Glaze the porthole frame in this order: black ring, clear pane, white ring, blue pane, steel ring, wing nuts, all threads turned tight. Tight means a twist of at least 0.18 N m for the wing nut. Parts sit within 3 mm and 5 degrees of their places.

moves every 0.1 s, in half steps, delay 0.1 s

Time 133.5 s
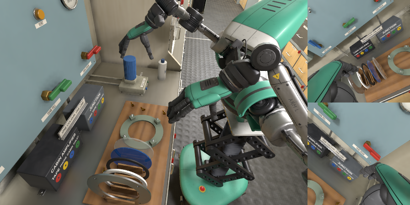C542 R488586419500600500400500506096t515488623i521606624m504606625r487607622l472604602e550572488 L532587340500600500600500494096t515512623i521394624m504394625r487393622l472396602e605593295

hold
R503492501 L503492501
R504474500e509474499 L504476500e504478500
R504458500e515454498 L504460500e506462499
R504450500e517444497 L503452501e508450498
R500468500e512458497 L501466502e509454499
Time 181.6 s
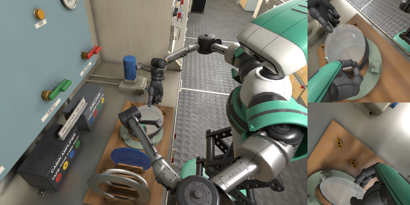C542 R503657421485542411508591541022t515528624i524565625m506566625r490540566l479539560e580607500 L492666372496596473484473405000t533422594i530388620m506460564r490462559l478462554e531609292

hold
Li499500500
Li500501501
hold
hold
Rt500504500i500496500m500496500 L500500500
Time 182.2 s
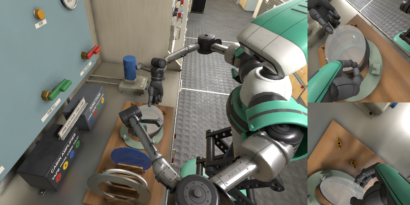C542 R503657421485542411508591541022t515528624i524565625m506566625r490540566l479539560e580607500 L492665372496596473484473405000t533422594i529391622m506460564r490462559l478462554e530609292

Ri500495500m500495500
Rt500504500i500495500m500495500 Li500499500
Rt500504500i499494500m500495500
Rt500504500i499494500m500495500
Rt500504500i500494499m500494499
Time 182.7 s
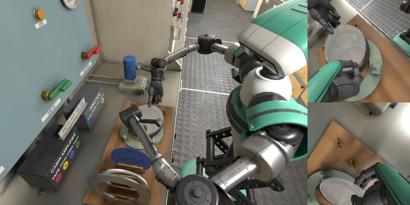C542 R503658421485542411508591542011t515534624i524560626m506559626r490540566l479539560e580607500 L492665372496596473484473405000t533422594i529391622m506460564r490462559l478462554e530609292

Rt500504500i500493499m500494499 Li500498499
Rt500504500i500494500m500495500
Rt500503499i499498499m500498499
Rt502520492i497491496m499492495r500500498l500500498 Li500497498
Rt504535481i496484491m499485490r500500497l501500497
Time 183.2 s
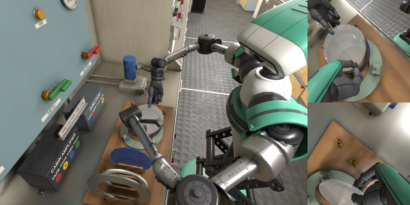C542 R503657421485542411508591542003t515537624i524555626m506555626r490540566l479539560e580607500 L492665372496596473484473405000t533422594i529392622m506460564r490462559l478462554e530609292

Rt506540476i495480489m499480487 Li500497498
Rt506538477r500500497l501501497 Li500498499
Ri493479490m502479488r500500497
Rt504537478i493479489m500480488l500500498 Li500499500
Ri493478489r500500497l500500498
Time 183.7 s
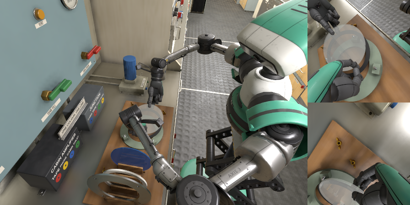C542 R503657421485542411508591542000t517540623i526555625m505554625r491540561l479540555e580607500 L492665372496596473484473405000t533422594i529391621m506460564r490462559l478462554e530609292

hold
Rr499500497l500501498
Li500498500
hold
Rm498481488r500501499l500501498
